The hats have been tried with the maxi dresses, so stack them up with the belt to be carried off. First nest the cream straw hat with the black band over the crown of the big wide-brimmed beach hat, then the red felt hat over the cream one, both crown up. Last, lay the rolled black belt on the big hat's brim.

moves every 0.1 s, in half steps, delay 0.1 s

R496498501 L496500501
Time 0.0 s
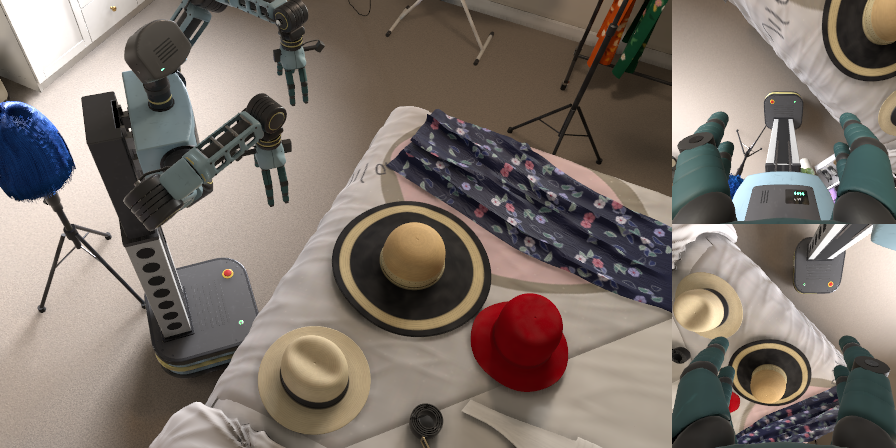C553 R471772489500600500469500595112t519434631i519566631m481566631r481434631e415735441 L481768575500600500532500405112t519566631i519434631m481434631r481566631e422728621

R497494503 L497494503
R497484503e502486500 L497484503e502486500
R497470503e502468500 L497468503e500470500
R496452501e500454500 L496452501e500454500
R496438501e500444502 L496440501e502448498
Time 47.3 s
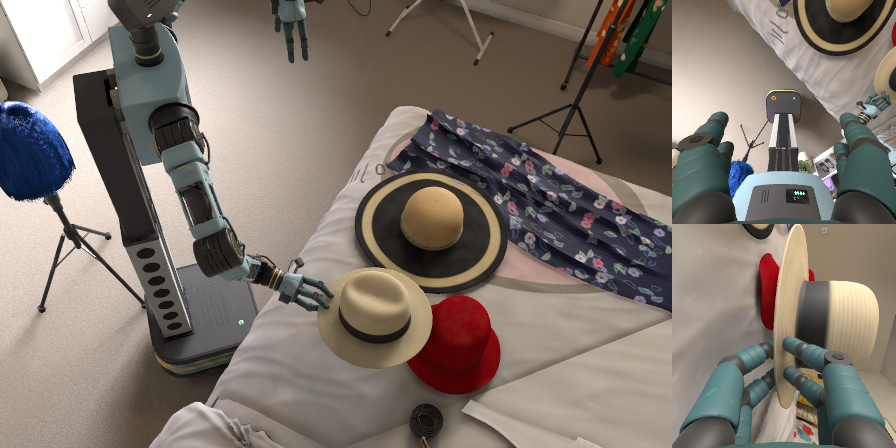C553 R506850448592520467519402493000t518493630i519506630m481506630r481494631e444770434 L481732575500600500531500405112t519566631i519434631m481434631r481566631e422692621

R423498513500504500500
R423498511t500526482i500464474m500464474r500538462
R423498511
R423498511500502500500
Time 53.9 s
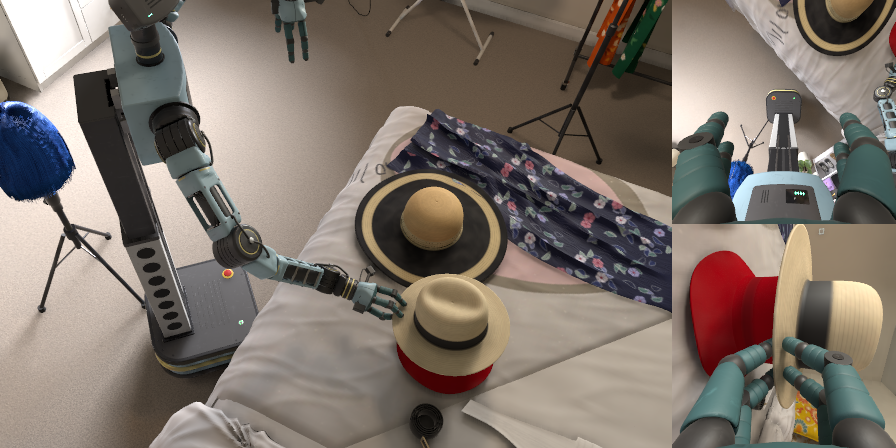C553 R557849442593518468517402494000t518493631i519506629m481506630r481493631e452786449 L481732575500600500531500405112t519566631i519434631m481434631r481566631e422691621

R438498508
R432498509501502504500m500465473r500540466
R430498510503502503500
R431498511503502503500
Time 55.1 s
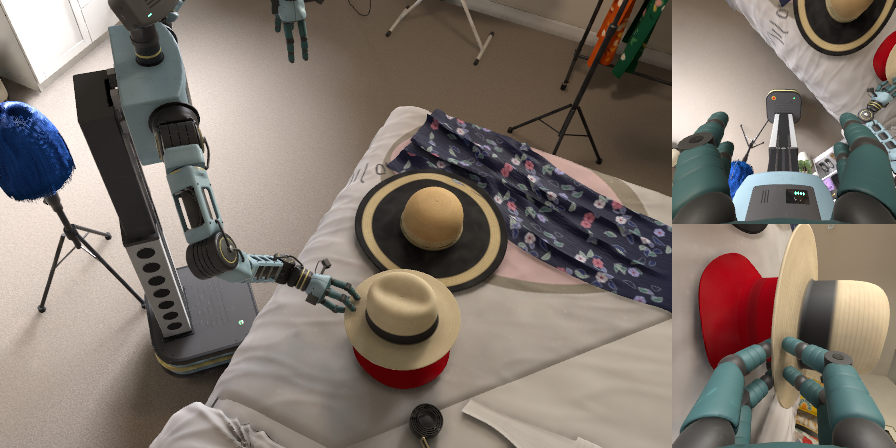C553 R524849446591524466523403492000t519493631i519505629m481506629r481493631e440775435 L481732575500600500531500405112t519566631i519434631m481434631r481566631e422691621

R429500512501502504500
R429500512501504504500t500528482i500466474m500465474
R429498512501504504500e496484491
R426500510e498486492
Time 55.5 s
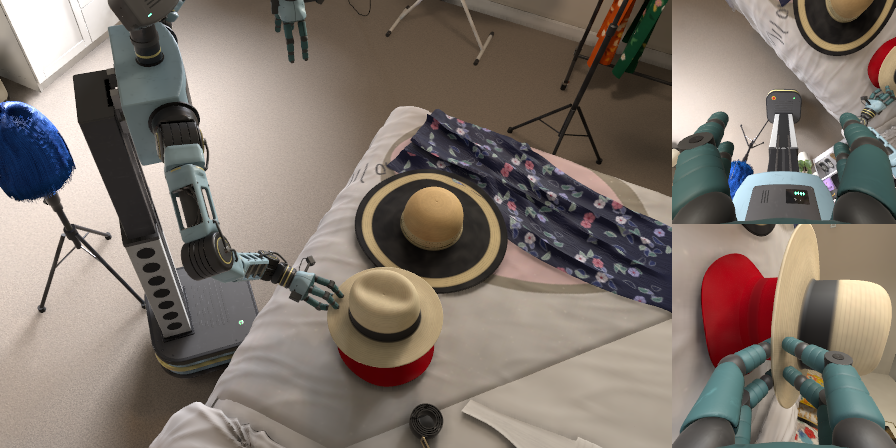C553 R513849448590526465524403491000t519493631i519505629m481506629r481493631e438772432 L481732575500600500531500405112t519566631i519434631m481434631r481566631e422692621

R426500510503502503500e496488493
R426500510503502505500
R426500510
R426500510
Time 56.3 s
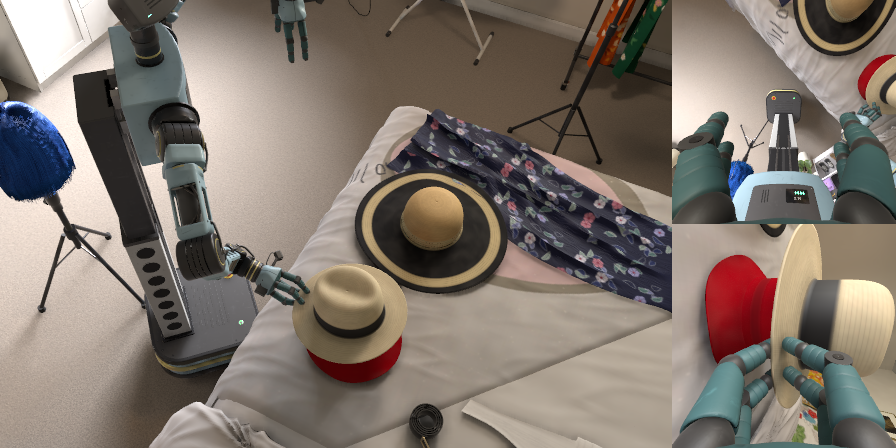C553 R489849451589529464527404489000t518493631i519506629m481506629r481492631e435769430 L481732575500600500531500405112t519566631i519434631m481434631r481566631e422692621

R426500510503502505500
R426500510
R427500512503502503500
R427500512501504504500
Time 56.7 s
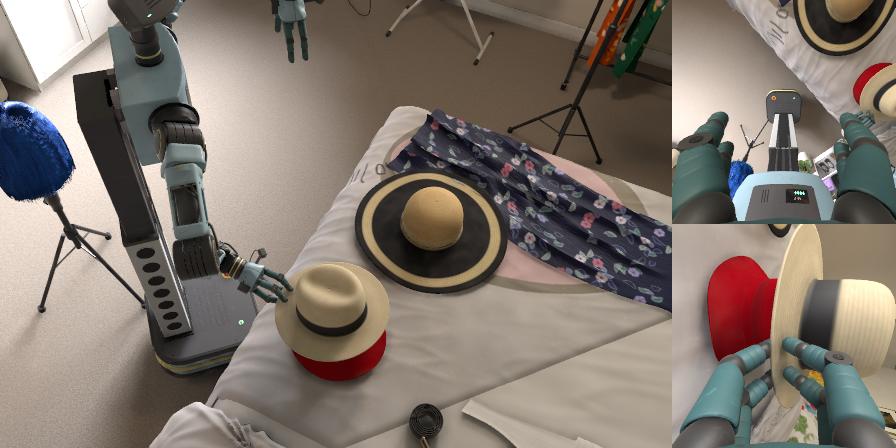C553 R478849452588530463528405489000t518493631i519506629m481506630r481492631e433769429 L481732575500600500531500405112t519566631i519434631m481434631r481566631e422692621

R427502512501504506500
R428502510
R437502510503502505500i500466475r500541463
R456500506
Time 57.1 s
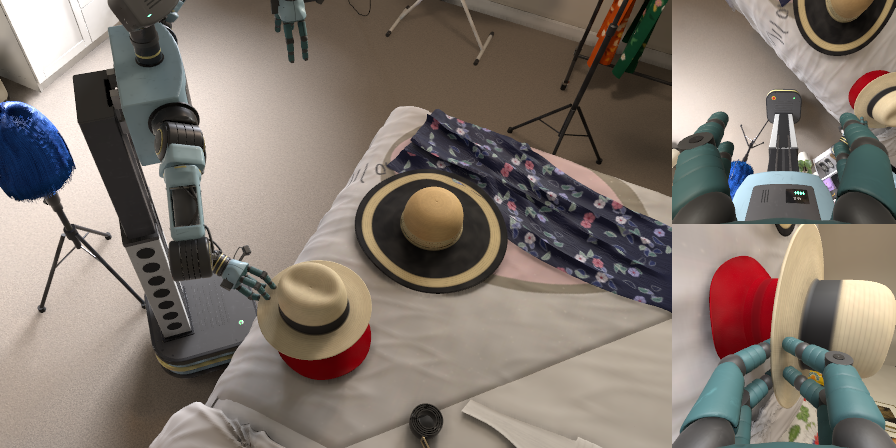C553 R466849454587531462529405488000t518493631i519506629m481506629r481492631e430771430 L481732575500600500531500405112t519566631i519434631m481434631r481566631e422692621

hold
L498500500
R496502501
hold
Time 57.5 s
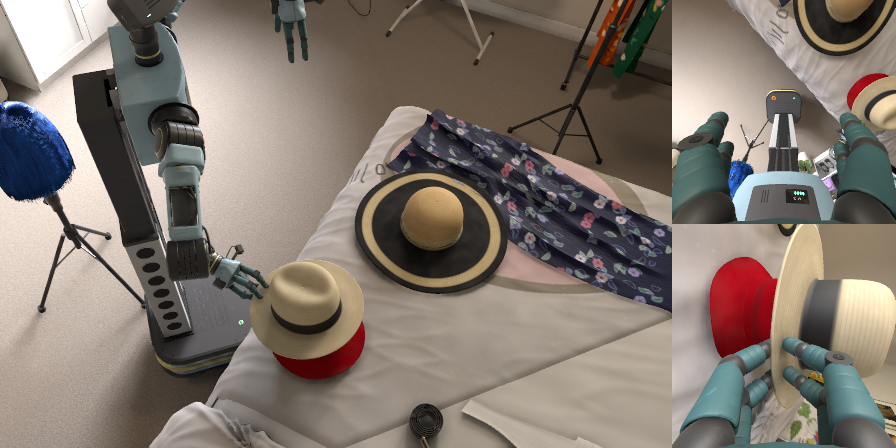C553 R462849454587532462529405487000t518493631i519506629m481506629r481492631e428772430 L481732575500600500531500405112t519566631i519434631m481434631r481566631e422692621

R496498501500502502500
R496484501496502493500
R498466500492502483500t500529480i500466476m500467476r500541462
R500448500488500472500
R502434502484500465500
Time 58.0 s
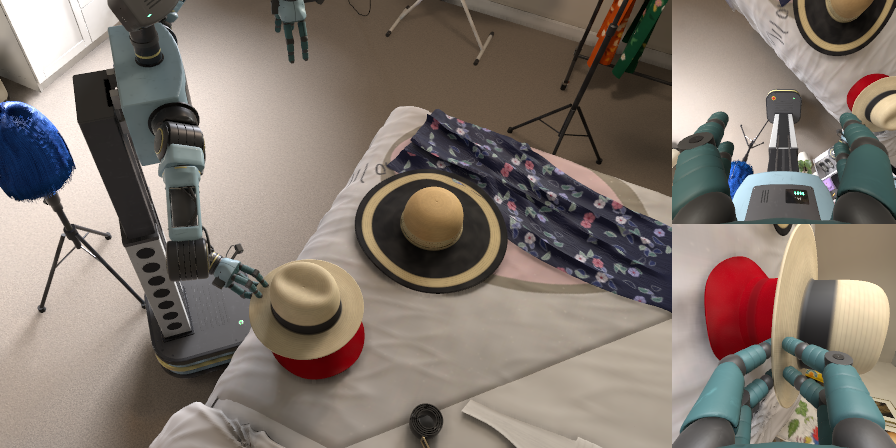C553 R462847454588528461526404489000t518493631i519506629m481506629r481493631e428772430 L481732575500600500531500405112t519566631i519434631m481434631r481566631e422692621

R502426502483500461500e486508503
R502422502482500457500i500465474m500466475e467504499
R502422502482500457500e444502498
R507424503482500455500t500526483i500463472m500464473r500538465e434502498
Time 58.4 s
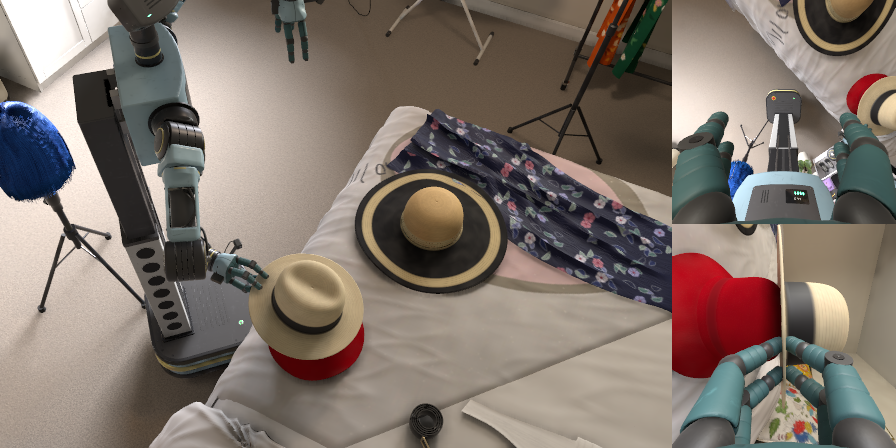C553 R463835454592506460506400498000t518495630i519507630m481507630r481495629e426773430 L481732574500600500531500405112t519566631i519434631m481434631r481566631e422692621

R526434515483494461500e445506502
R552446529487488468500t501524484i500461470m500462471r500536467e462508504
R578464546491480477500e483514508
R599480558495474485500i500460468m500461469r500535469
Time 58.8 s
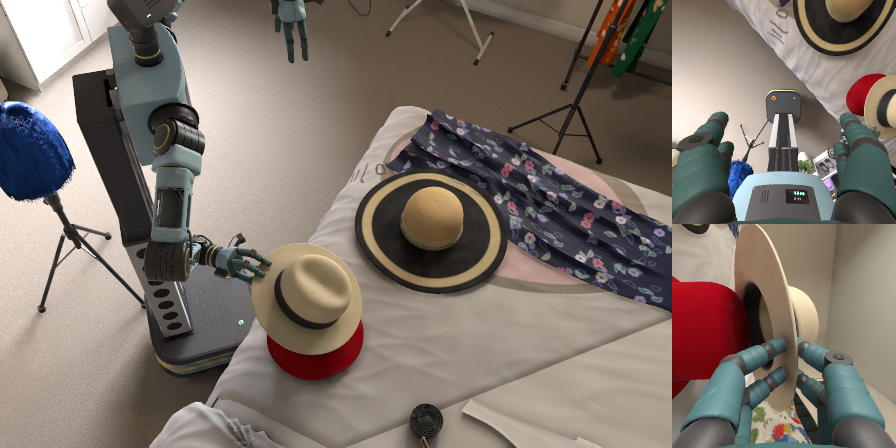C553 R467823456591483463484402506000t518497629i519509632m481509632r481497628e416773430 L481732574500600500531500405112t519566631i519434631m481434631r481566631e422692621

R609490566498470490500
R612494569498470492500
R612494569499470494500
R611494567499470494500
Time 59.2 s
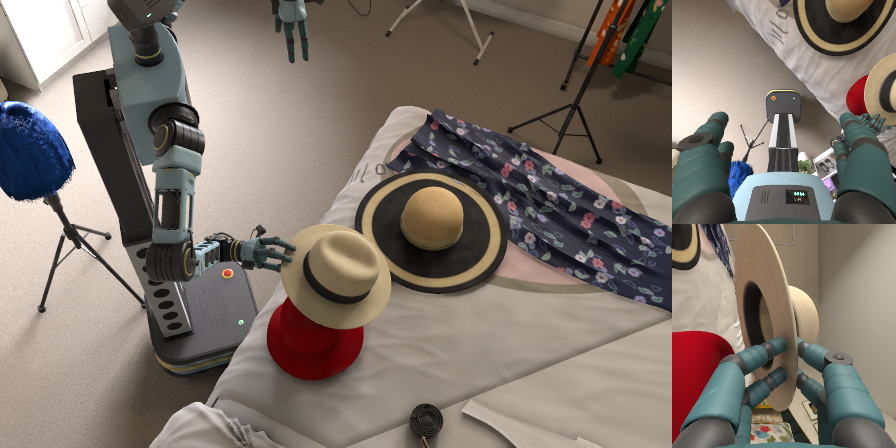C553 R485821467594476477476403505000t519497629i519509632m481509631r481497628e418777431 L481732575500600500531500405112t519566631i519434631m481434631r481566631e422692621

R611494567499470494500
R611494567499470494500t500523485i500459466m500460468r500535470
R610494568499470494500
R605494565499470496500
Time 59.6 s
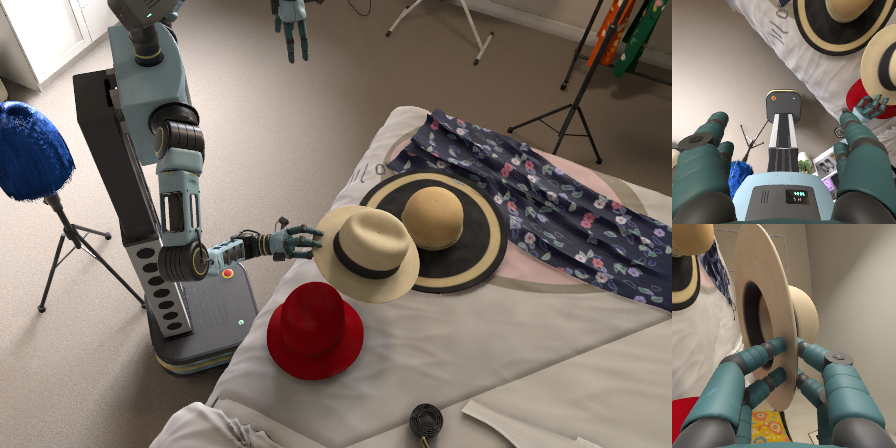C553 R504820478596472493472404502000t519497629i519509632m481509631r481497628e424782435 L481732574500600500531500405112t519566631i519434631m481434631r481566631e422692621

R586496554500476498500
R565496541500482498500
R536496525t500522486r500534471
R515496513500494498500
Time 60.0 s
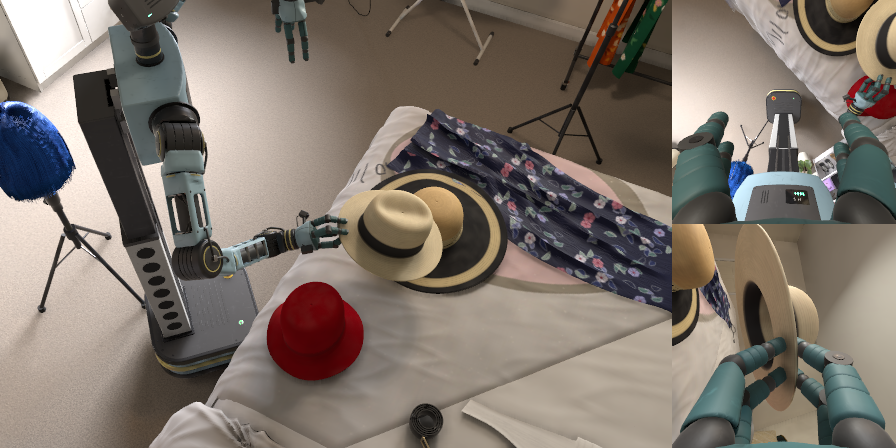C553 R520820488595470506470404498000t518497629i519509632m481509631r481497628e430787439 L482732575500600500531500405112t519566631i519434631m481434631r481566631e422692621

hold
hold
hold
Ri500459465m500460467r500534472
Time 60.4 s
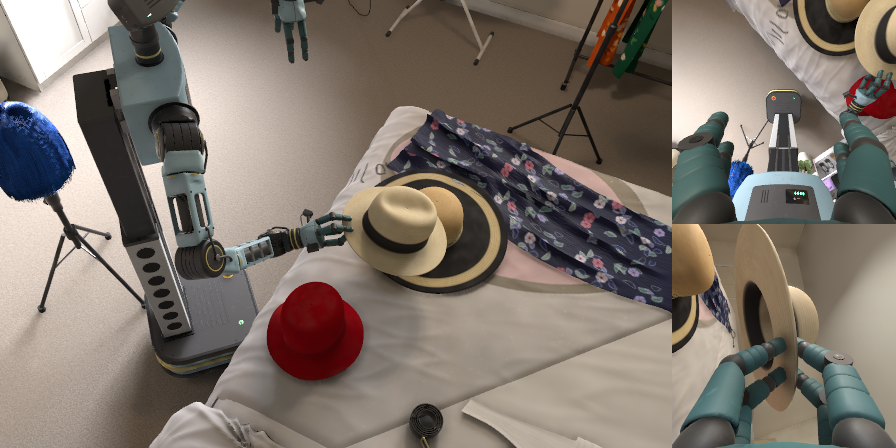C553 R522820490595470509470405497000t518497629i519509632m481509631r481497628e431787440 L481732574500600500531500405112t519566631i519434631m481434631r481566631e422692621

hold
hold
R497496503
Rm500460466r500533473
R497496503500500498500
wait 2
R515498523499500496500t500522487i500459464r500533474
R537498547
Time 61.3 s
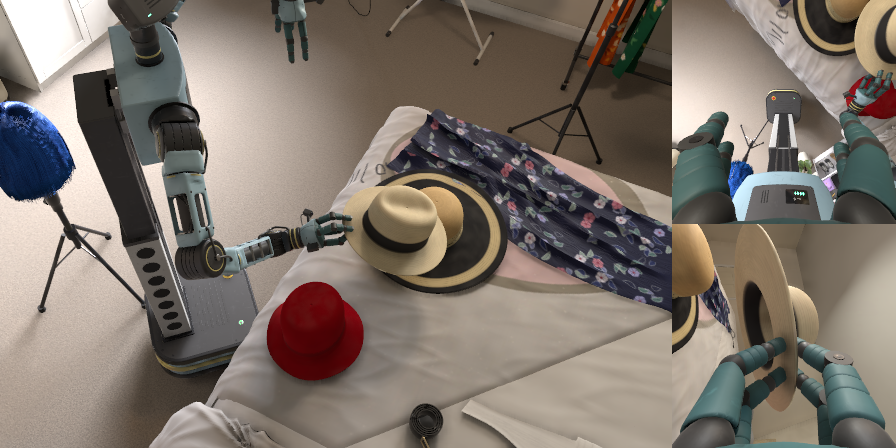C553 R522819490595470509470405497000t518497629i519509631m481509631r481496628e431787440 L481732574500600500531500405112t519566631i519434631m481434631r481566631e422692621

R560498577
R574496592502502498500
R582496600502502498500
R583496604500502498500
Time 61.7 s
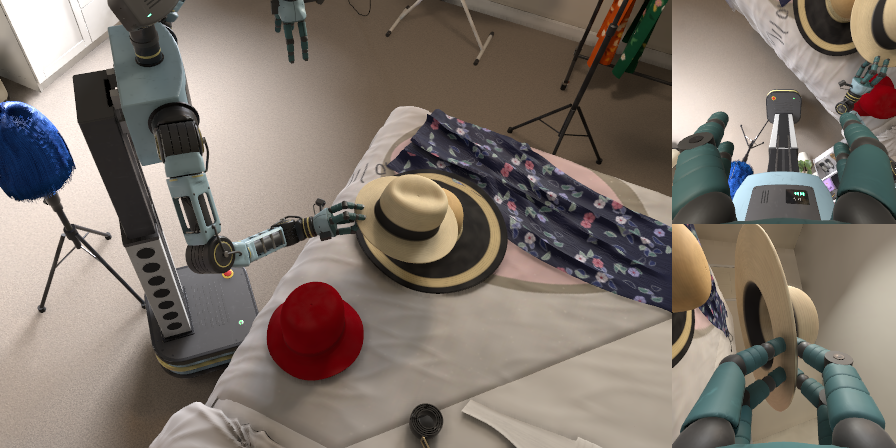C553 R533819502594468508468405497000t518496629i519509631m481509631r481496628e435795449 L481732574500600500531500405112t519566631i519434631m481434631r481566631e422692621

R583496604500502498500i500458463m500459465r500533475
R583496604
R583496602500500498500
R580496599500500498500
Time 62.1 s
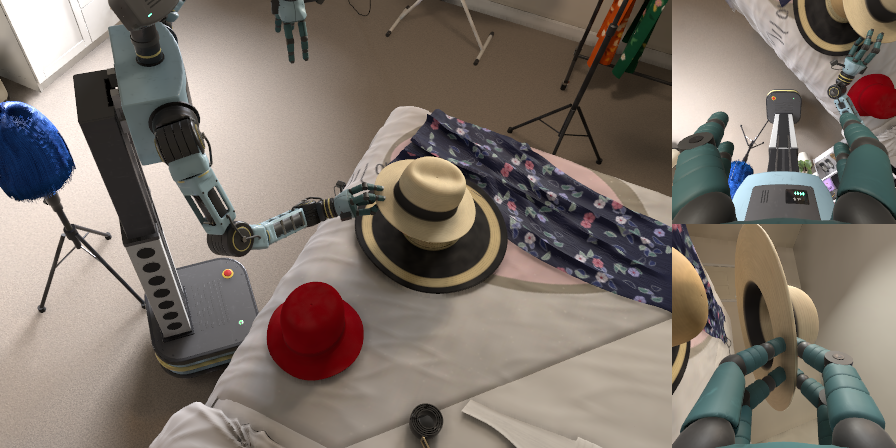C553 R547819519594467506467406498000t518496629i519509631m481508631r481496628e444803466 L481732575500600500531500405112t519566631i519434631m481434631r481566631e422692621

R566496585
R552496568500502500500
R528496541
R511496520500500500500t500521487i500458462m500459464r500532476
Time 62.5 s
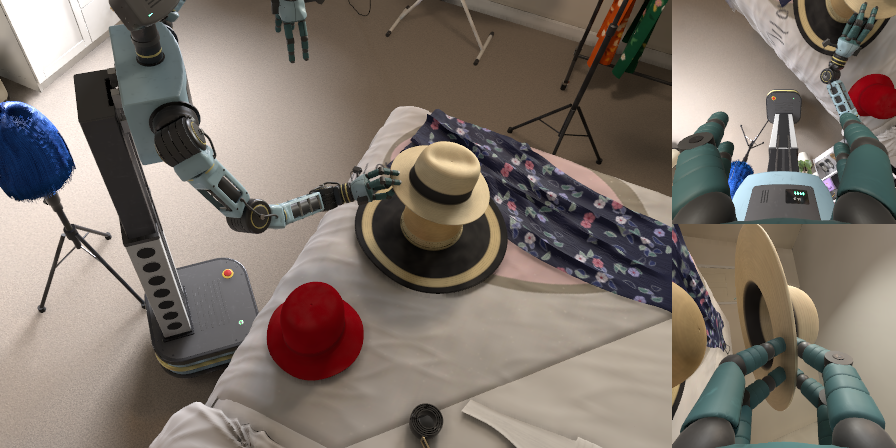C553 R559819533594466505466406498000t518496629i519509631m481508631r481496628e454803484 L482732575500600500531500405112t519566631i519434631m481434631r481566631e422692621

R499498504
hold
R498498498
hold
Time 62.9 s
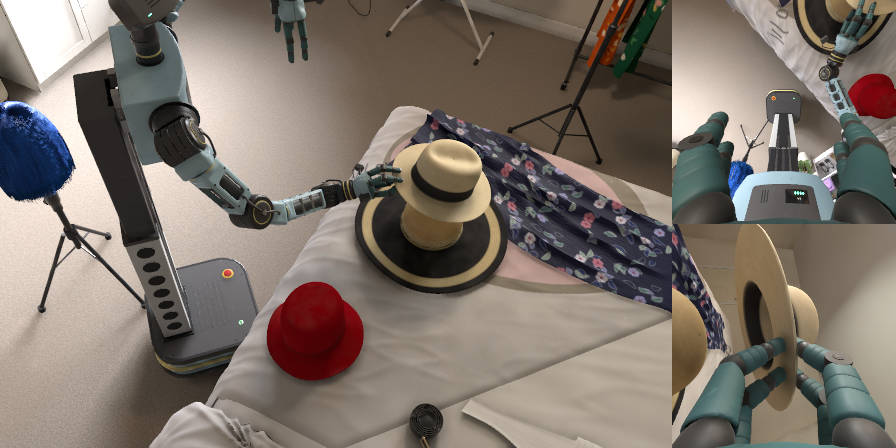C553 R560819534594466506466406498000t518496629i519508631m481508631r481496628e456802488 L481732575500600500531500405112t519566631i519434631m481434631r481566631e422691621

R498506500e504506501 L497508503e502510500
R498520500e504522501 L497522503e502526500
R496538501e503540503 L496540501e502544500
R496554501t501521488i500458461r500532477e504550507 L496556501e504554501
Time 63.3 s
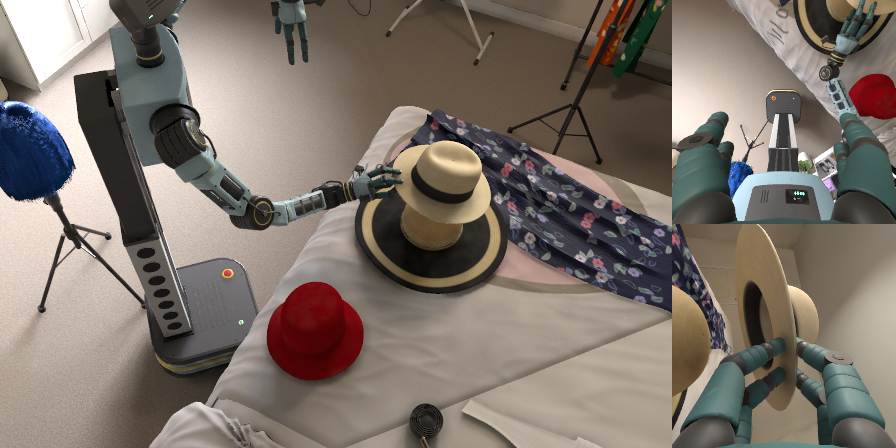C553 R560821534594466506466406498000t518496629i519508631m481508631r481496628e456803488 L481734575500600500531500405112t519566631i519434631m481434631r481566631e422693621

R496564501e505552511 L496564501e505558503
R498562500e505552511 L496564501e503558503
R498554500e501552506 L496556501e502556500
R498550500e500554502 L496552501e502556500
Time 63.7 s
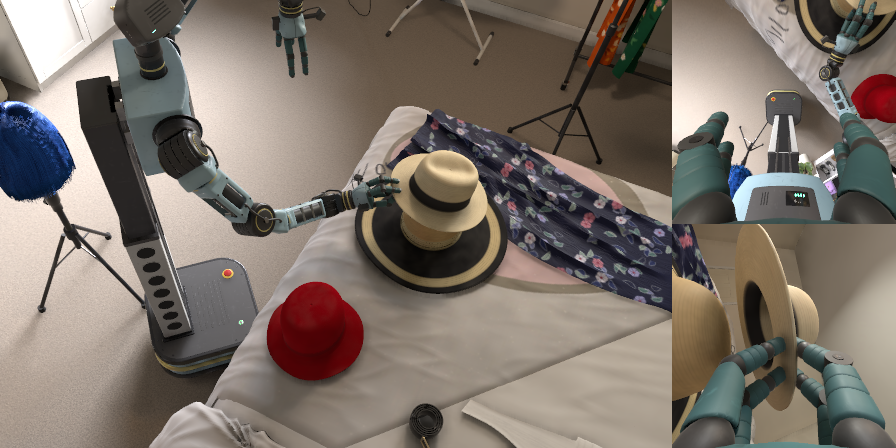C553 R560832535594466506466406498000t519496629i519508631m481508631r481496628e456812489 L481745575500600500531500405112t519566631i519434631m481434631r481566631e422702622

R496552499e500554502 L496554499e504556499
R496552499t500521488m500459463r500531478e503552503 L496554499e504556499
R496546501e502552500 L496548501e503554497
R498532500e501548494 L496534501e501548494
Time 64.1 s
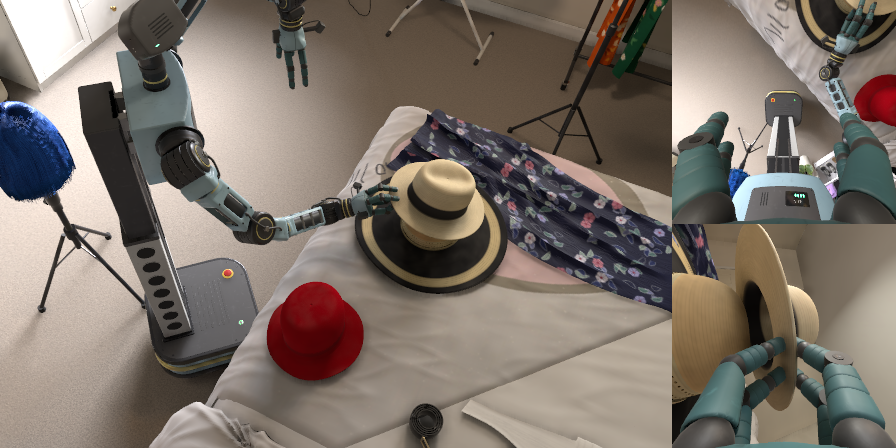C553 R560841534594466506466406498000t519496629i519508631m481508631r481496628e456821489 L481754575500600500531500405112t519566631i519434631m481434631r481566631e422711622

hold
hold
hold
hold
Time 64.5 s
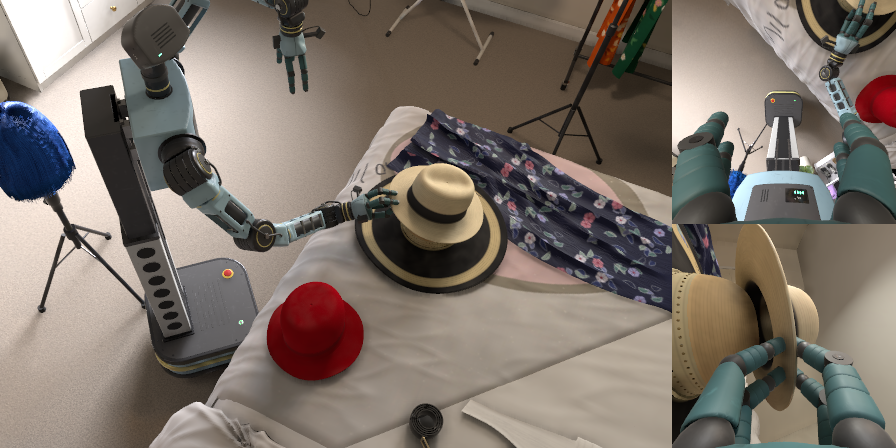C553 R560845534594466506466406498000t518496629i519508631m481508631r481496629e456828487 L481757575500600500531500405112t519566631i519434631m481434631r481566631e422717621

hold
hold
R496510501500500508500t500520489i500458460m500459462r500531479
R496524501500500518500
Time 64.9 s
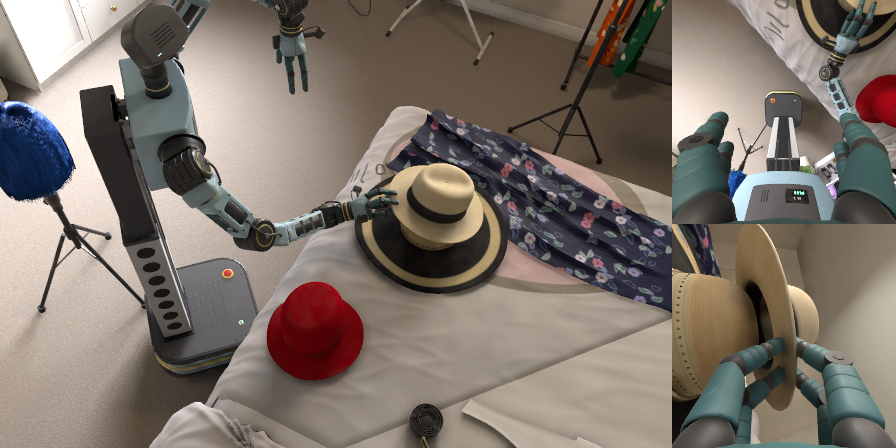C553 R560845534594466506466406498000t518496629i519508631m481508631r481496629e456828487 L481757575500600500531500405112t519566631i519434631m481434631r481566631e422717621

R496538501498500529500
R496544499497502533500
R496540499498500537500
R496534501498500537500
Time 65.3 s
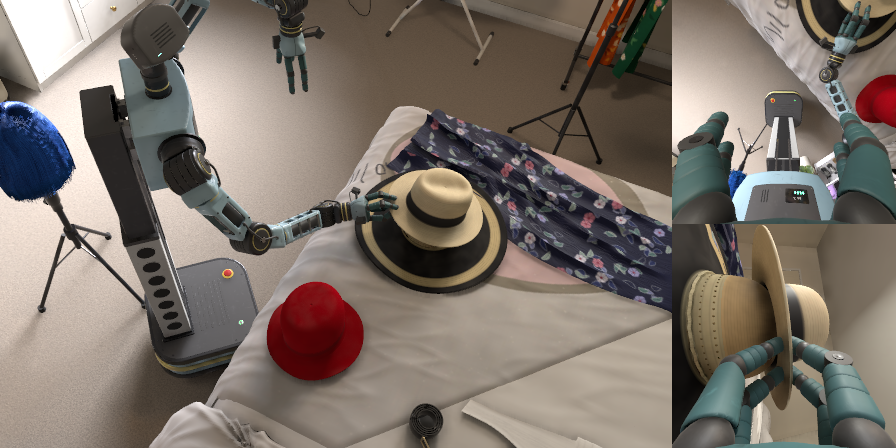C553 R560851534598482505482402499000t518495630i519507630m481507631r481495629e454829486 L481757575500600500531500405112t519566631i519434631m481434631r481566631e422717621

R498522500500500535500t500522487m500460464r500533477
R498518500498500529500
R498510500500498520500t500524486i500461463m500461466r500534476
R497504503500498510500
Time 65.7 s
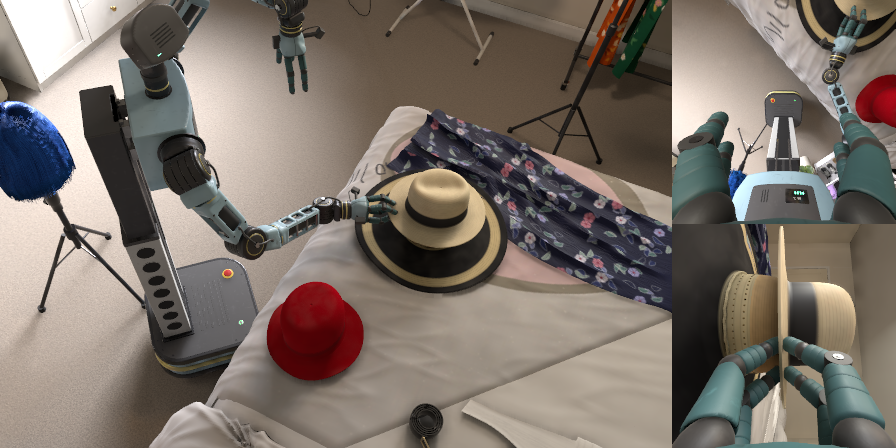C553 R560856534600502505502400500000t518493631i519505629m481506630r481493630e450831484 L481757575500600500531500405112t519566631i519434631m481434631r481566631e422717621

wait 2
R498498500t501525485i500462465m500462467r500535475
hold
R498500498500500502500
R494500493501500506500
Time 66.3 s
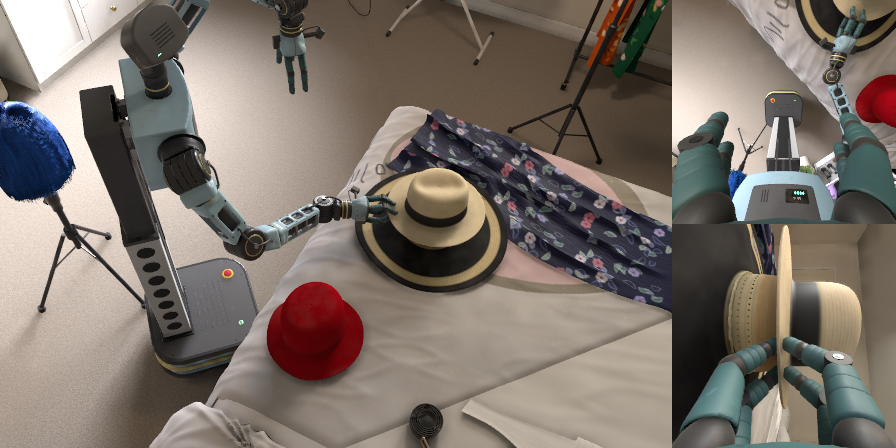C553 R560857534600505506505400500000t518493631i519505629m481506630r481493631e450831483 L481757575500600500531500405112t519566631i519434631m481434631r481566631e422717621

R491502486500500508500
R484500475
R480500468499500504500m500463467r500536473
R477498460501500504500
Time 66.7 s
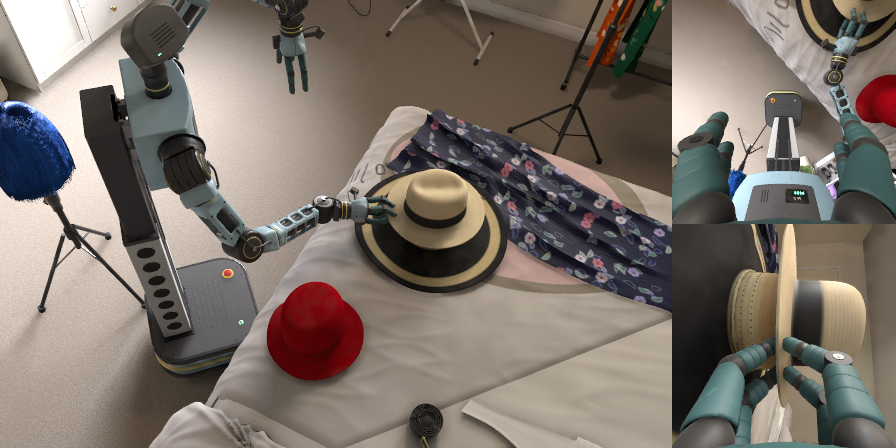C553 R559857533599508506508400500000t519493631i519505629m481505629r481493631e448831481 L481757575500600500531500405112t519566631i519434631m481434631r481566631e422717621

R475498454
R475498452501500504500
R473498453
R473498453498502502500
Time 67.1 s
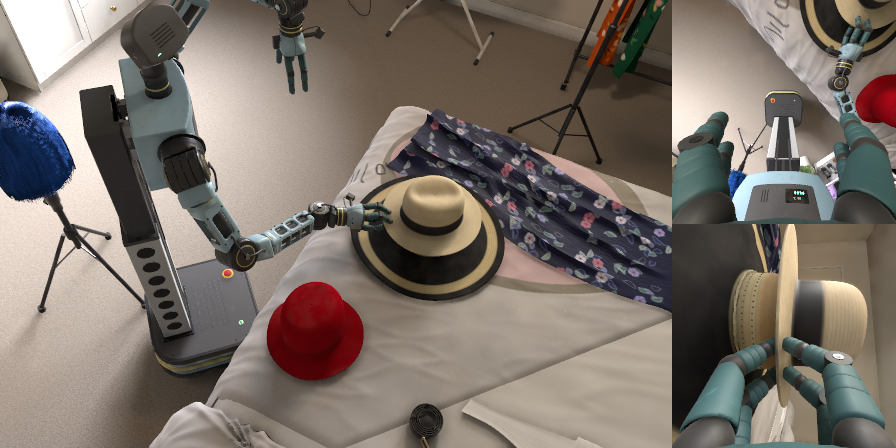C553 R555857525599510506511401500000t519493631i519505629m481505629r481493631e444831474 L481757575500600500531500405112t519566631i519434631m481434631r481566631e422717621

R473498453498502502500
R473498453
R473498453498500502500t500526484i500463466m500464468r500537471
R475498452498500502500
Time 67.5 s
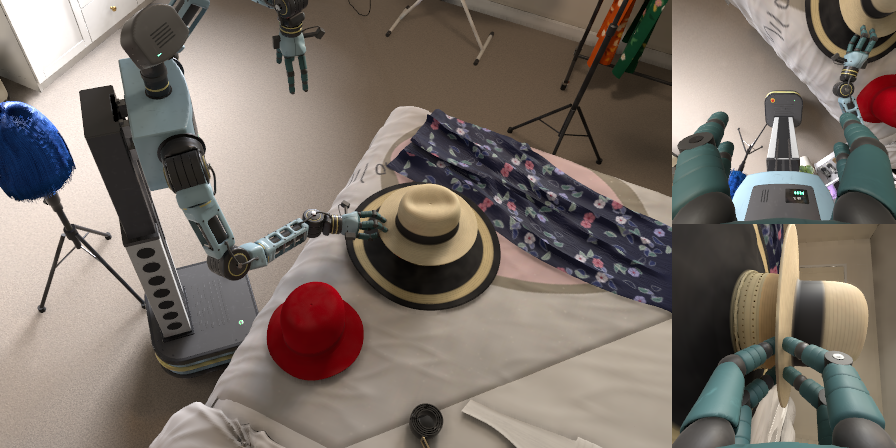C553 R551857517599512506512401500000t519493631i519505629m481505629r481493631e440830466 L481757575500600500531500405112t519566631i519434631m481434631r481566631e422717621

R475498452499502504500
R475498452
R473500453
R473500455498502502500
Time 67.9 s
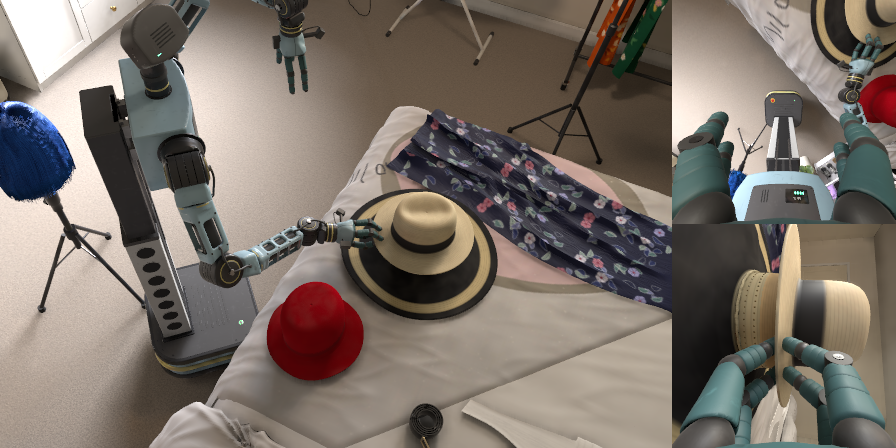C553 R547857509599514506514401500000t518493631i519505629m481505629r481493631e436827458 L481757575500600500531500405112t519566631i519434631m481434631r481566631e422717621

R477498460e488480466
hold
R493498489i500463468m500464470r500538471
hold
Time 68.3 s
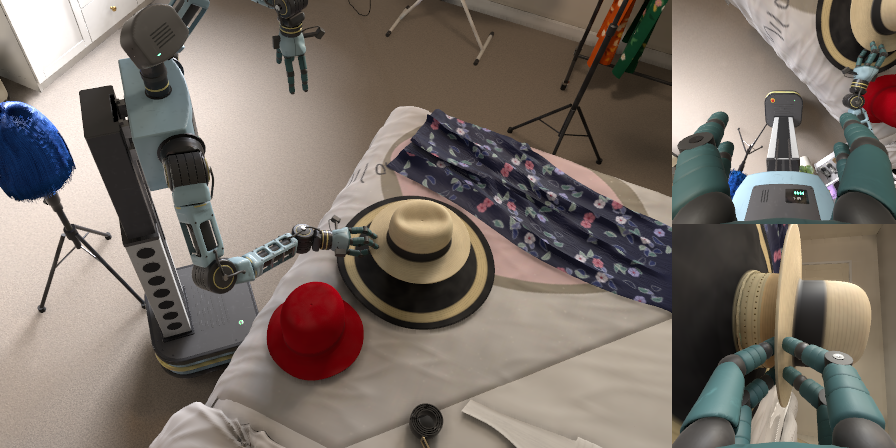C553 R543857502599515506515401501000t518493631i519505629m481505629r481493631e433824452 L481757574500600500531500405112t519566631i519434631m481434631r481566631e422717621

hold
hold
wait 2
R498500498
Rr500538469
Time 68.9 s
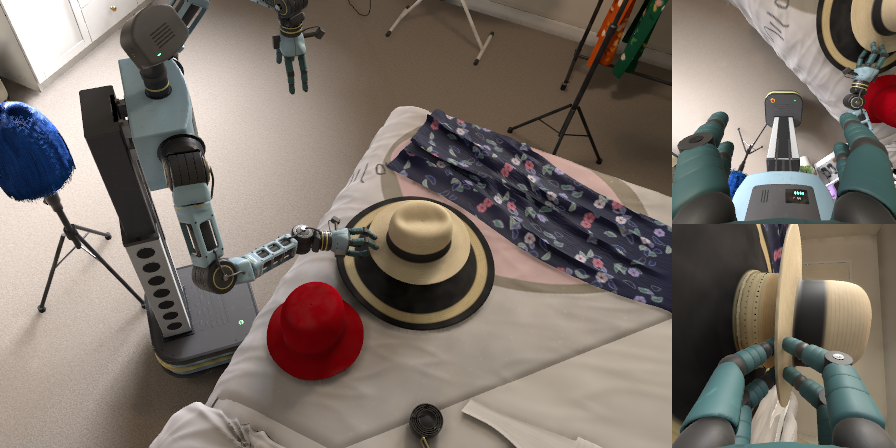C553 R543857502599515506515401501000t518493631i519505629m481505629r481493631e433824452 L481757575500600500531500405112t519566631i519434631m481434631r481566631e422717621

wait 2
R498494498500502490500
R498490500501504477500
R499486504500506463500
R500484510501510457500
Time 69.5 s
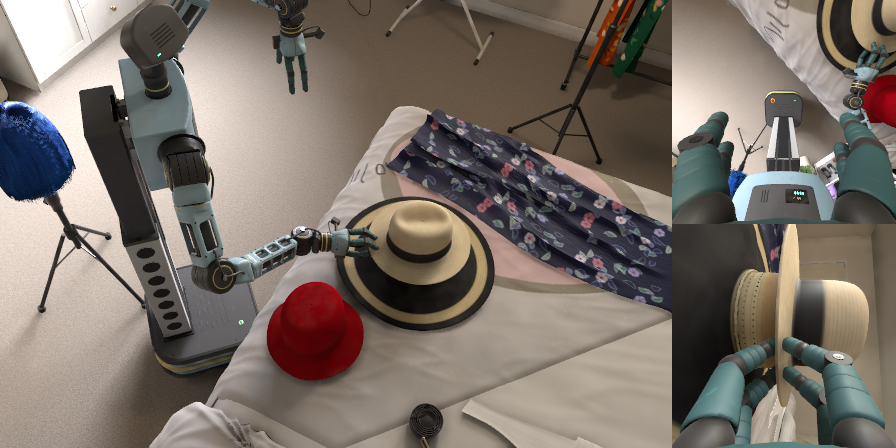C553 R543857501599510505510401500000t518493631i519505629m481505629r481493631e433825453 L481757575500600500531500405112t519566631i519434631m481434631r481566631e422717621

R499484525500520463500
R499486541499532476500
R502490553499542488500
R503494561499546494500
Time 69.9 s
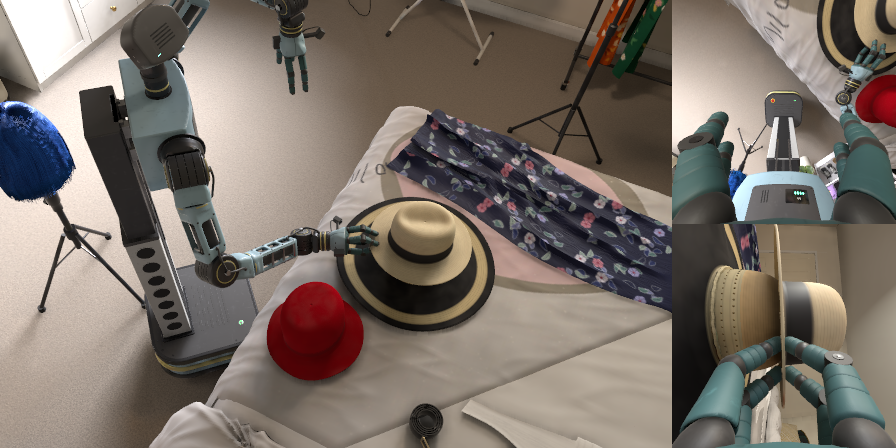C553 R544854504599489495489401500000t518494631i519506630m481506630r481494630e433831463 L481757574500600500531500405112t519566631i519434631m481434631r481566631e422717621

R508496562500548498500
R512498561500548500500
R517498558501548504500
R519500555503548505500
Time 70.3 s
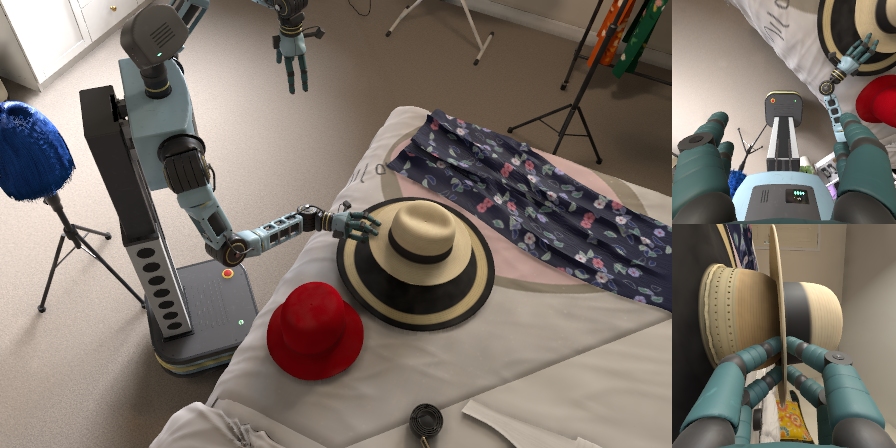C553 R545854513594487468488401504000t518494631i519506630m481506630r481494630e438836485 L481757575500600500531500405112t519566631i519434631m481434631r481566631e422717621

R519502549504542507500
R516504542506534509500
R510510526509522512500
R504516516512514516500
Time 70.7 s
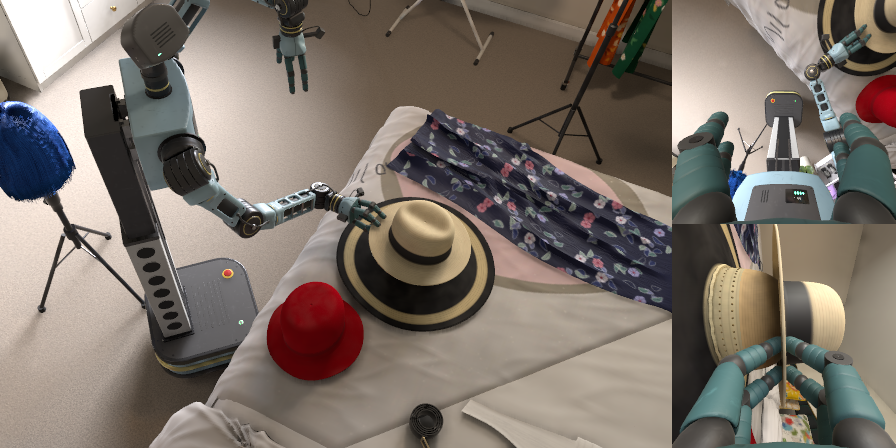C553 R549854522583491446492400505000t518494630i519506630m481506630r481494630e448831506 L481757575500600500531500405112t519566631i519434631m481434631r481566631e422717621

hold
R498508500
R500502498501502504500
R500500498
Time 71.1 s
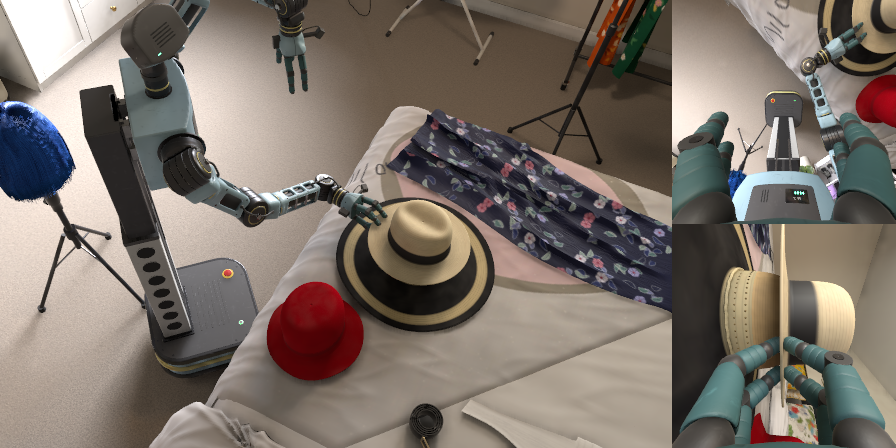C553 R549857524580499441499400500000t518494630i519506630m481506630r481493630e450828512 L481757575500600500531500405112t519566631i519434631m481434631r481566631e422717621

hold
hold
hold
hold
hold
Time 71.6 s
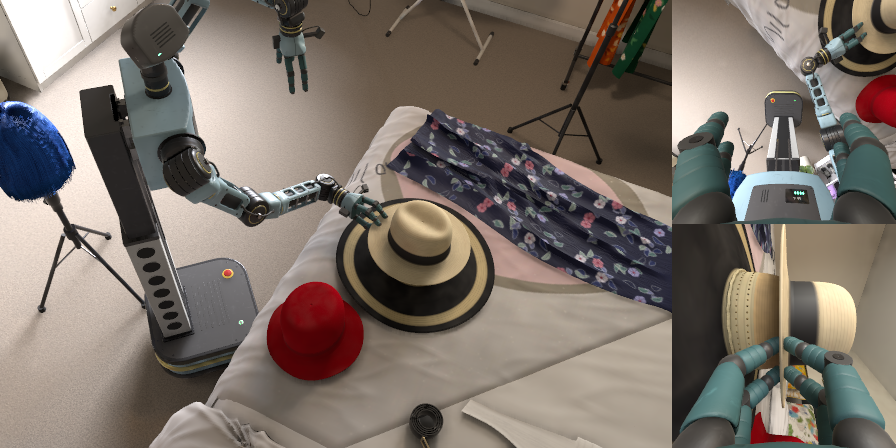C553 R550857523580500440500400500000t518494631i519506630m481506630r481494630e450828512 L481757575500600500531500405112t519566631i519434631m481434631r481566631e422717621

hold
Rt500523486i500465472m500466473r500534474
Rt500511494i500482490m500483490r500517490
Rt500499500i500501500m500501500r500499500
Rt500497500i500503500m500503500r500497500
Rt500496500i500504500m500505500r500496500
Rt500489500i500511500m500511500r500490500
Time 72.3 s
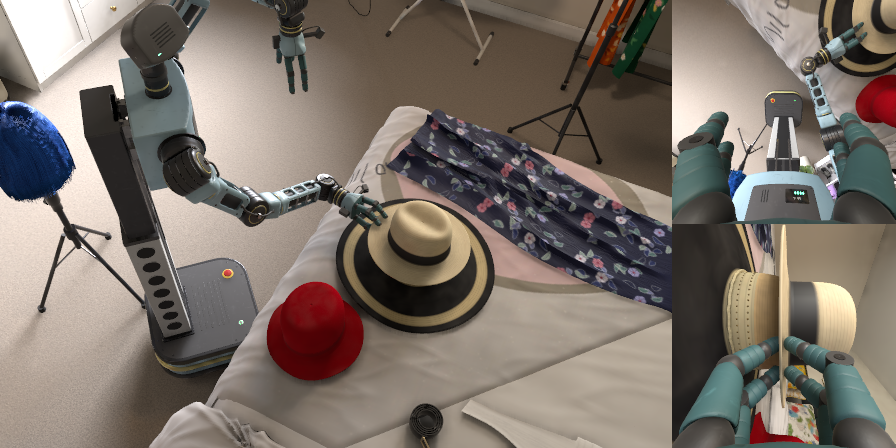C553 R550857523580500440500400500000t518491631i519508630m481508630r481491631e450828512 L481757575500600500531500405112t519566631i519434631m481434631r481566631e422717621

Rt500489500i500512501m500511501r500490500
Rt500493500i500508501m500508501r500493500
hold
Rm500501500
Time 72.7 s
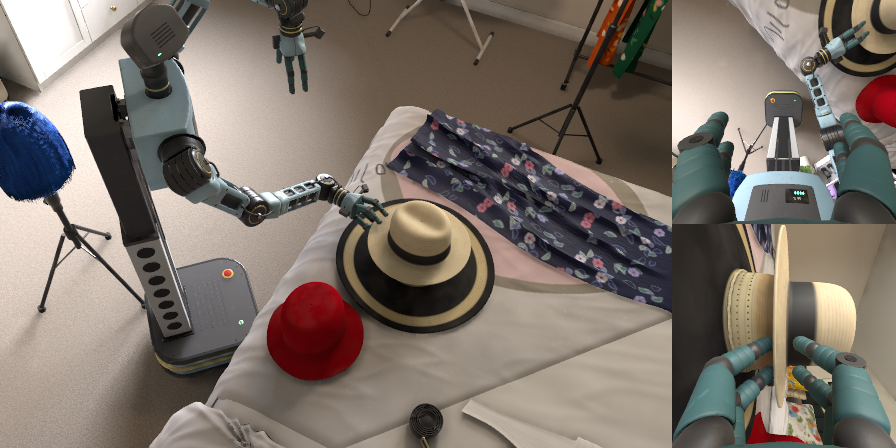C553 R550857523580500440500400500021t518481631i519518631m481518631r481482631e450828512 L481757575500600500531500405112t519566631i519434631m481434631r481566631e422717621

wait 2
R478500513500500498500t500496500i500504500m500504500r500496500
R457500528497500495500
R439502536496500493500r500496500
R431502532494500493500
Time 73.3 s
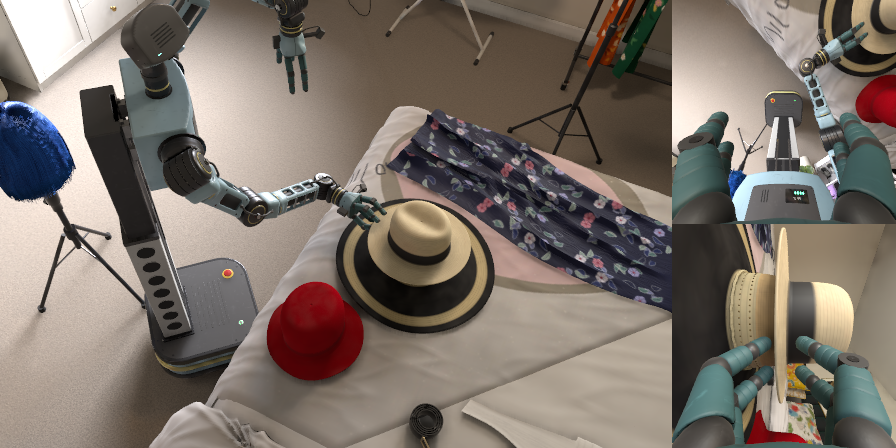C553 R547857525580499440499400500026t518478631i519521631m481521631r481479631e449828512 L481757575500600500531500405112t519566631i519434631m481434631r481566631e422717621

R422502507
R412502481
R399502451500500500500
R389502433
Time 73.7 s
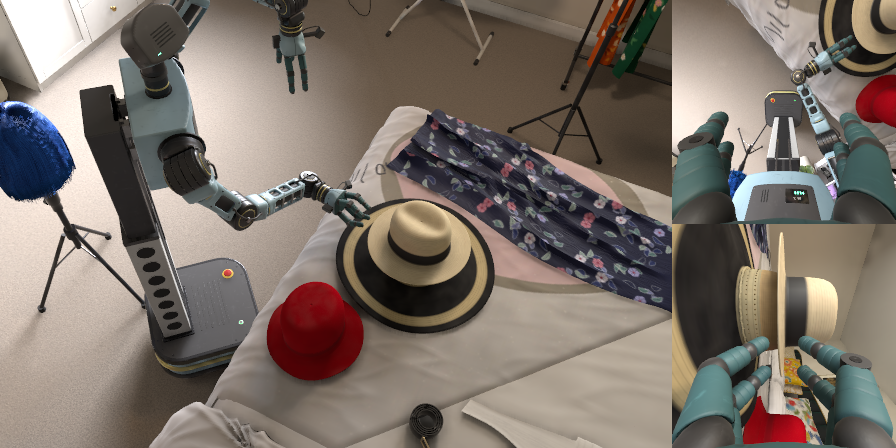C553 R535858528580496440497400503029t518477631i519523631m481523631r481477631e440833510 L481757575500600500531500405112t519566631i519434631m481434631r481566631e422717621

R382502422
R379502419500502500500
R381502418500502502500
R381502418
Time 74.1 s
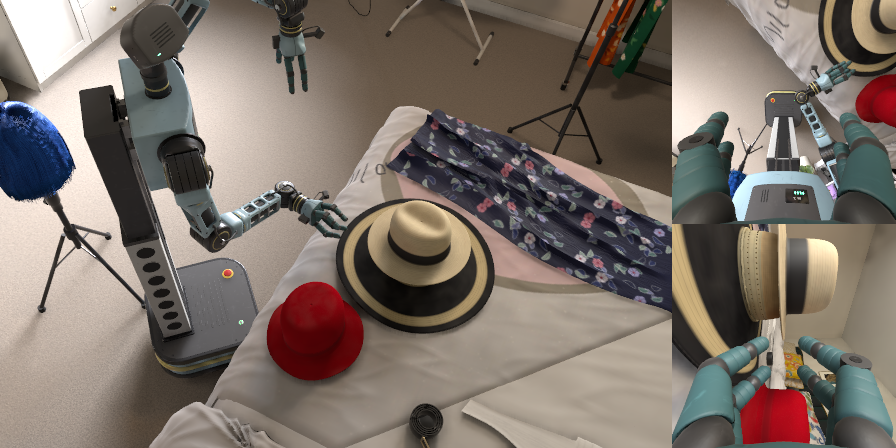C553 R516858516581497441498400502029t518477631i519523631m481523631r481477631e422839494 L481757575500600500531500405112t519566631i519434631m481434631r481566631e422717621

R381502418500502502500
R381504418
R385510415502502500500
R390516414502502500500
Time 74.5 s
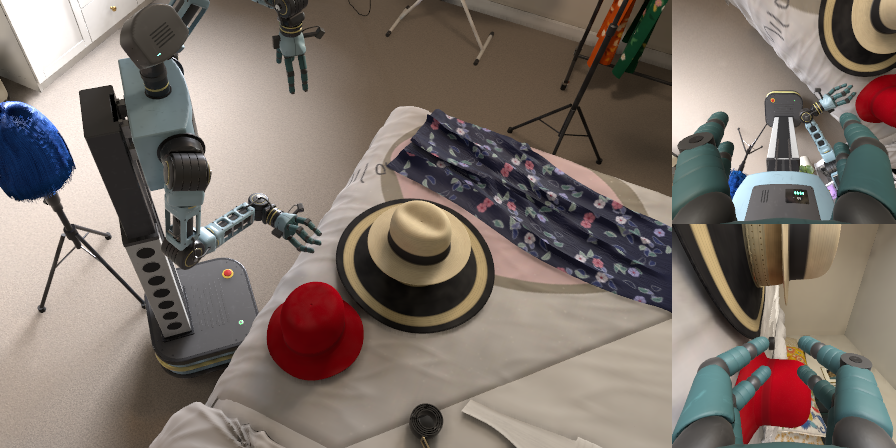C553 R496859502581499441500400501030t518477631i519523631m481523631r481477631e405836479 L481757575500600500531500405112t519566631i519434631m481434631r481566631e422717621

R403526415502502502500
R416536417
R428546418501502504500
R438554418
